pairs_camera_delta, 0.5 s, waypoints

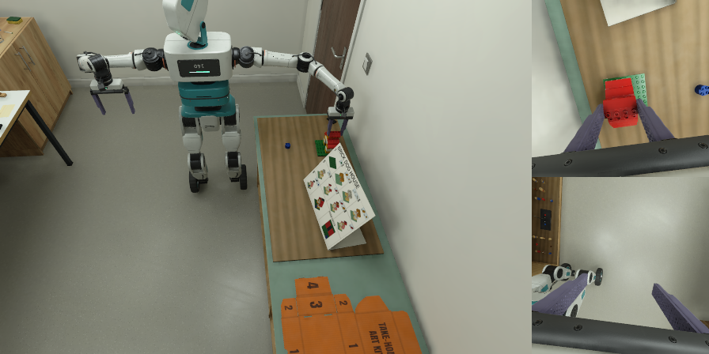R -721 -323 1510, -3 62 78, -100 6 -8, 128. L 385 -246 1724, -3 62 79, -100 1 -5, 62. Base. Camera 1336, 3 -62 -78

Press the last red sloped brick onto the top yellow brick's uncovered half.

R: position x=+0 y=+0 z=+0 | L: position x=-1 y=+9 z=+11 rotation rx=-0.1 ry=+0.1 rz=-0.1 grip=-10 | base forward=+0 left=+0 turn_left=+0.0
